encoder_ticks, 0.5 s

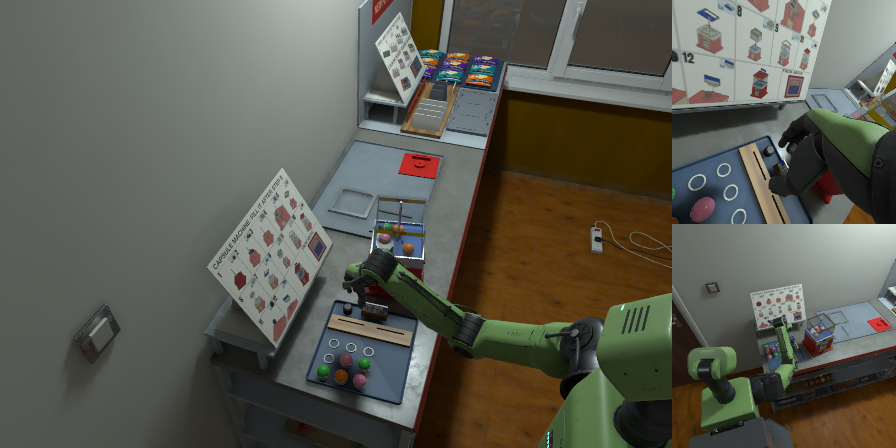R joints 36 24 94 -106 42, 584 -370 185, -2 8 -100, 63 -78 -8, 46, tips 15 16 124, 24 78 126, 6 77 126, -10 40 66. Torso joints 719. Base. Camera 335 426 1210, 26 -69 -67, -94 -34 -2
2455,2324,3116,847,2522,46,15,16,124,24,78,126,6,77,126,-10,40,66,719,0,0,2048

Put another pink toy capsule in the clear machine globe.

2338,2232,3140,968,2536,46,15,16,124,24,78,126,6,78,126,-10,40,66,719,0,0,2048
